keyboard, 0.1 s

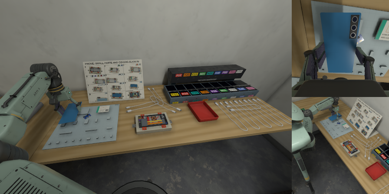R -441 436 426, 1 100 -1, 97 -1 24, 79. Base. Camera 519, 0 62 79, 100 0 0

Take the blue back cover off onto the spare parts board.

> a9 f8 e1 x8
